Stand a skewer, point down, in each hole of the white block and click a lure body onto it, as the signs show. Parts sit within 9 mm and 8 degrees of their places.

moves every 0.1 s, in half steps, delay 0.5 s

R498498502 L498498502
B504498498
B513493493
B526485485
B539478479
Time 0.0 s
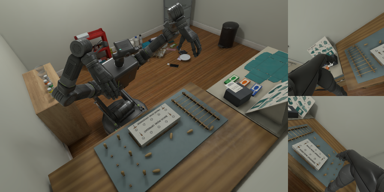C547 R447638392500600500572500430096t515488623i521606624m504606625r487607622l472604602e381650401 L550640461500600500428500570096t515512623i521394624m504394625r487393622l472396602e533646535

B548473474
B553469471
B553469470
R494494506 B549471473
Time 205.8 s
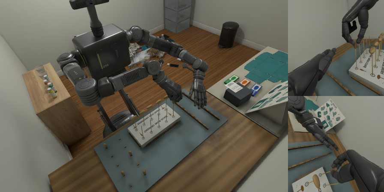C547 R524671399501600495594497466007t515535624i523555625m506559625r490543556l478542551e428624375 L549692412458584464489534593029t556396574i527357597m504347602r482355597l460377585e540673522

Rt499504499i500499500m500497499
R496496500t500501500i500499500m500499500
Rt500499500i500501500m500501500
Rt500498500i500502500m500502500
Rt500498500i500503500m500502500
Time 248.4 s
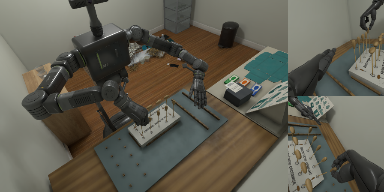C547 R481667362500600499594499465007t515535624i523556625m506557625r490542556l478542551e379623360 L549692412458584464489534593029t556396574i527357597m504347602r482355597l460377585e539672522

R494506506500500498500
R496506502
R498508500
R498508500
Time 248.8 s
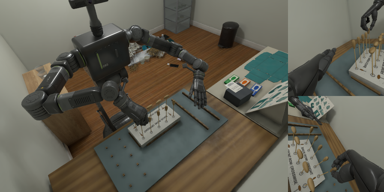C547 R480668364501600499594499465007t515535624i523556625m506557625r490542556l478542551e378624360 L549692412458584464489534593029t556396574i527357597m504347602r482355597l460377585e539672522

R498506502
R498504500
R500504498
hold
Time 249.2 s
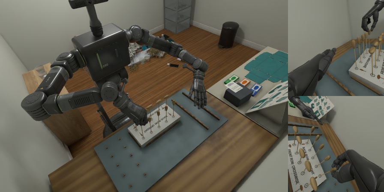C547 R479670365502600499594498465007t515535624i523556625m506557625r490542556l478542551e377625360 L549692412458584464489534593029t556396574i527357597m504347602r482355597l460377585e539672522

R500500498
hold
hold
hold
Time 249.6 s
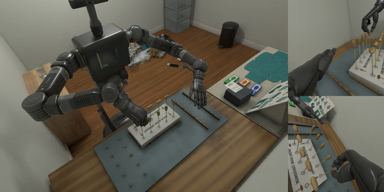C547 R480671364502600499594498465007t515535624i523556625m506557625r490542556l478542551e378626360 L549692412458584464489534593029t556396574i527357597m504347602r482355597l460377585e539672522

R498496500t501507498i499496499m500497499
Rt500501500i500499500m500499500
Rt500499500i500501500m500501500
R498496502t500498500i500502500m500502500 L496496496500498498500
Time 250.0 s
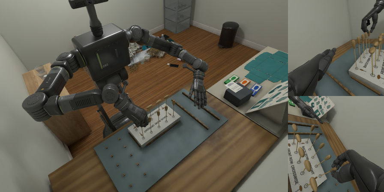C547 R480672364502600499594498465007t515535624i523556625m506557625r490542556l478542551e378626360 L549692412458584464489534593029t556396574i527357597m504347602r482355597l460377585e539672522

Rt500498500i500502500m500502500 L478488478500492496500
Rt500498500i500503500m500503500 L459480455499486492500
R496494500t500492500i500509500m500508500r500500503l500499503 L439470432499482488500
R496490500t500487500i500514500m500513500r500499504 L430466421499478484500
R496480500i500513500m500512500r500497505l501498506 L426462415499476484500
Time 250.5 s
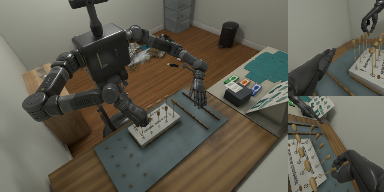C547 R480672364502600499594498465010t515533625i524557626m506558626r490542556l478542551e378626360 L549692412458584464489534593029t556396574i527357597m504347602r482355597l460377585e539672522

R494470498502500498500m501508500r500499505l500499503 L426464415499474484500e485532411
R474470496508502495500r500500504l501498503e468486502 L427464413499474484500
R447478492516506493500r500501503l501499503e436500505 L427470413499474482500
R423492488523510490500r500500502e407516511 L427472413499474482500
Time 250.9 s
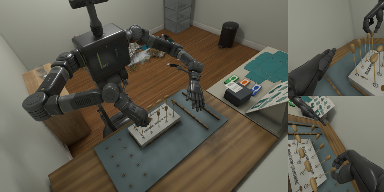C547 R480671364502600499594498465021t515528625i524564626m506564626r490542558l478541552e378626360 L541688401467586461482535592029t556396574i527357597m504347602r482355597l460377585e540672516

R409512487531512488500r500500502l500500502e393528520 L425480411499472482500
R407526485533512486500 L427484411499472482500
R411542487533512486500 L425492411499474482500
R417558488533512486500 L425498411499474484500
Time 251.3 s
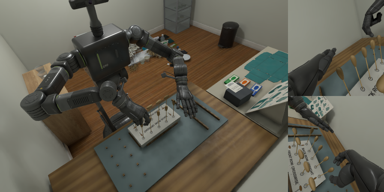C547 R477666364504600502593497464040t515519625i524574626m506574626r490540564l479539557e372624361 L527682384484589456470538588029t556396574i527357597m504347602r482355597l460377585e536679496

R427570489531512486500 L427496413499474482500
R441586490529510486500 L427500413499474482500e416476398
R453592493527510488500 L430502417499476482500e431454405
R466580497521508490500 L449510440499482488500e459450431
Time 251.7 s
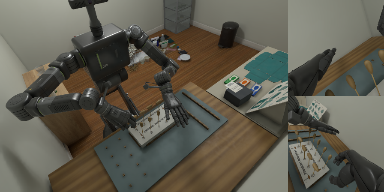C547 R460669361514597522590497456041t515519625i524574626m507575626r490540566l479539559e350630366 L513678365503589455459542581029t556396574i527357597m504347602r482355597l460377585e522681472

R478556498514506493500 L471514466497488492500e481462461
R488534501508504497500 L491516487e495478482
R496518504504502500500 L496510494500498498500e499484490
R498506502
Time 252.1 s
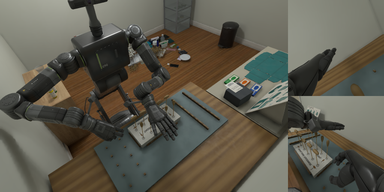C547 R446684360526588541586498449041t515519625i524574626m507575626r490540566l479539559e337637373 L498678347521588456450548572029t556396574i527357597m504347602r482355597l460377585e505677451

L498500502500500500500
hold
R500496504
hold
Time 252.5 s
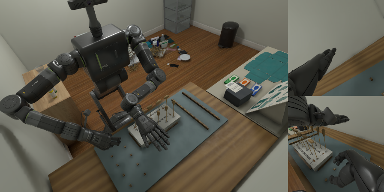C547 R442695359531582548584500445041t515519625i524574626m507575626r490540566l479539559e335639375 L492681340529586457447551568029t556396574i527357597m504347602r482355597l460377585e503671445

hold
hold
R504496506 L502498504
hold
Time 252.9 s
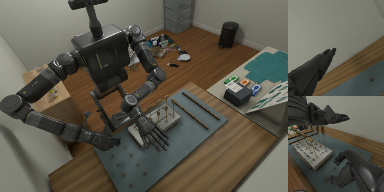C547 R442696359531582548584500445041t515519625i524574626m507575626r490540566l479539559e335639375 L492682339529586458448551568029t556396574i527357597m504347602r482355597l460377585e503670445

hold
L500496504
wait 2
L500508502e502498500
L502516502e504496500
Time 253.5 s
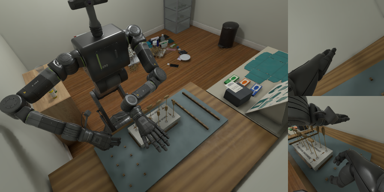C547 R442696359531582548584500445041t515519625i524574626m507575626r490540566l479539559e335639375 L492682340529586458448551568029t556396574i527357597m504347602r482355597l460377585e503670445

L502516504e508494499
L502510504498500498500e508492499
L500510502e506492500
L502514502496500498500e504494500
L504524500492498497500e504500504
